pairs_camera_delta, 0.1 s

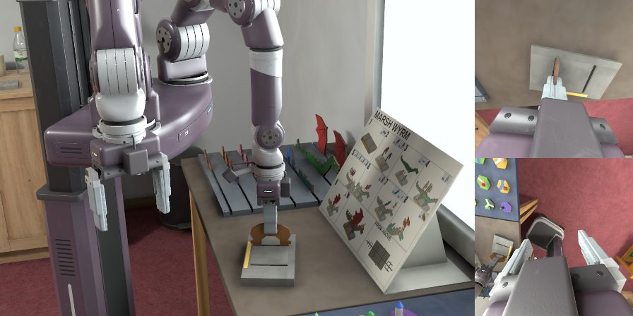R -164 84 1025, 4 94 35, -85 22 -48, 94. L 75 155 1479, 4 94 35, -10 35 -93, 4. Base. Camera 719, -4 -94 -35

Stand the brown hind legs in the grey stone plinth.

R: position x=+0 y=+0 z=+0 rotation rx=-0.1 ry=+0.0 rz=+0.0 | L: position x=+1 y=+6 z=+2 rotation rx=+0.2 ry=-0.1 rz=+0.2 grip=-4 | base forward=+0 left=+0 turn_left=+0.0
